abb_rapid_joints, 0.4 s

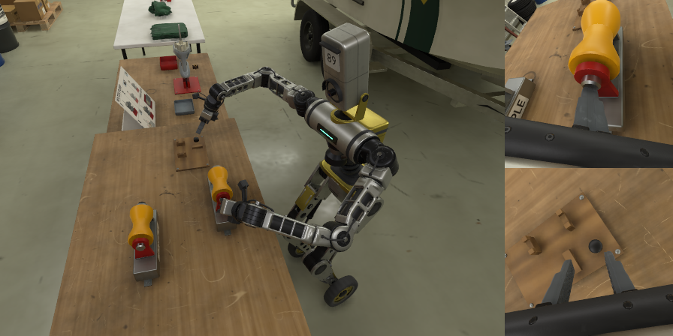R joints 68 89 -64 106 -107 74 56, 439 -494 88, 41 -19 -89, -59 -80 -10, 44. L joints 56 20 -34 76 -91 79 -85, 553 28 116, 9 -84 -54, -83 23 -50, 0. Torso joints 352. Base. Camera 845 754 961, -36 -66 -65, -88 48 1
T_ROB_R: MoveAbsJ [67.7,89.2,-63.9,106.2,-107.5,74.0,56.5], vmax, fine, tool0;
T_ROB_R: g_MoveTo 44.0;
T_ROB_L: MoveAbsJ [56.5,20.3,-33.8,76.2,-90.7,79.1,-85.2], vmax, fine, tool0;
T_ROB_L: g_MoveTo 0.0;
Set_torso [351.9];
Set_base [0.0,0.0,0.0];

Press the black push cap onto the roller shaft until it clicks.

T_ROB_R: MoveAbsJ [64.8,87.7,-66.2,106.4,-115.5,72.1,57.8], vmax, fine, tool0;
T_ROB_L: MoveAbsJ [56.4,20.3,-33.8,76.2,-90.7,79.1,-85.1], vmax, fine, tool0;
T_ROB_L: g_MoveTo 0.5;
